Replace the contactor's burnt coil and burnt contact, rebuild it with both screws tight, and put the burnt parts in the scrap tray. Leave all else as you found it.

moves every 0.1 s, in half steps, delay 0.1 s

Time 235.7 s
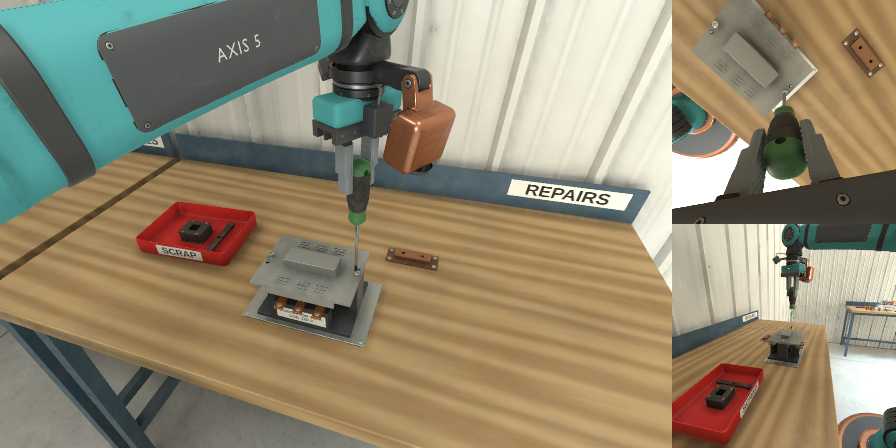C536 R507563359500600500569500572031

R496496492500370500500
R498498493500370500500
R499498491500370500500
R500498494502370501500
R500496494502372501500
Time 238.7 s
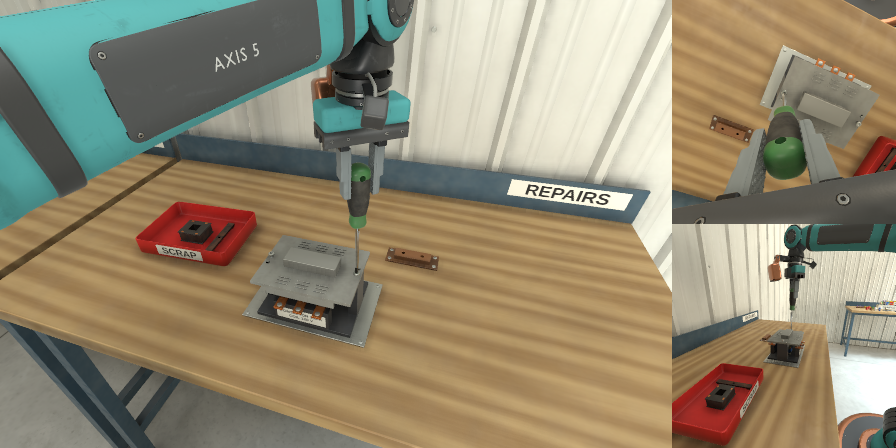C536 R508565357500600500402500478031

R494502498500632500500
R494502500498632499500
R493502502497632501500
R495502503497630501500
R495502503497630501500
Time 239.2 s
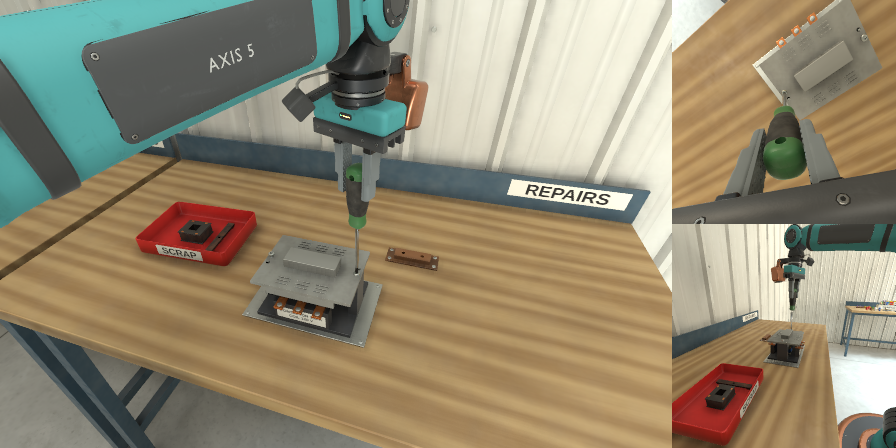C536 R507565358500600501431500572031

R497502503497632501500
R497502503497632501500
R499502504497632501500
R499502504497632501500
R501502504497632501500
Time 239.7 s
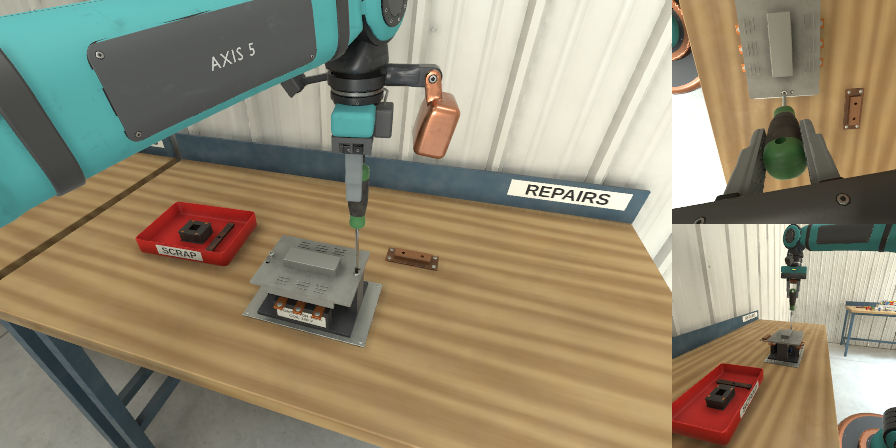C536 R506565359500600501525499597031

R501502503499632502500
R502502501500632500500
R502502501500632500500
R502502501499610502500
R502502501499568502500
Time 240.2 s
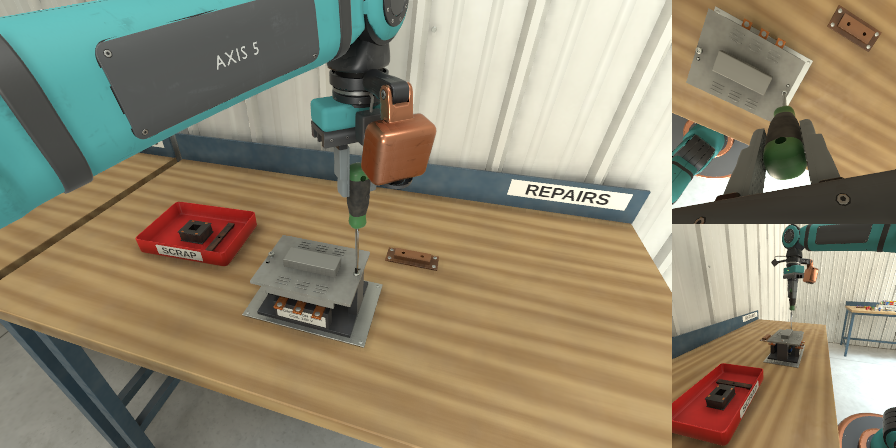C536 R507565360501600500596499529031

hold
hold
hold
R499494497
R496486499500494500500
R496484499500456500500
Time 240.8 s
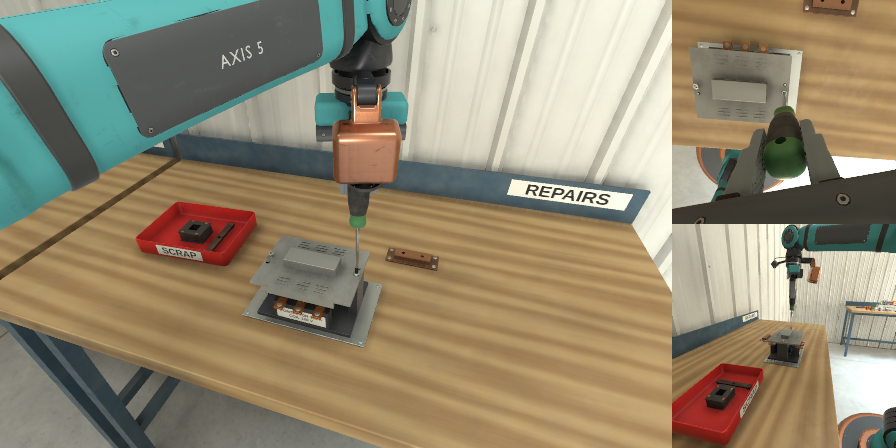C536 R508565360500600500600500500031

R492488497500412500500
R493496496500380500500
R493498496500372500500
R494498494501370498500
R496496494501372498500
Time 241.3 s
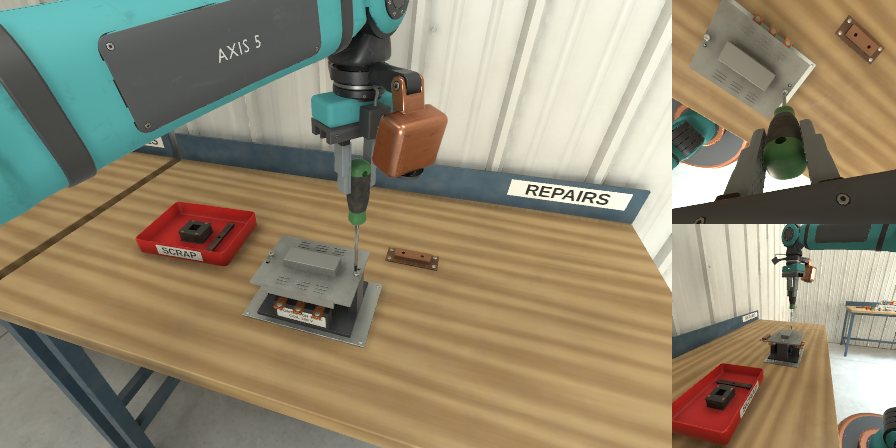C536 R507563359500600500580501560031

R496496492501372498500
R496496492500370500500
R496498492500370500500
R498498493502370501500
R500498494502372501500
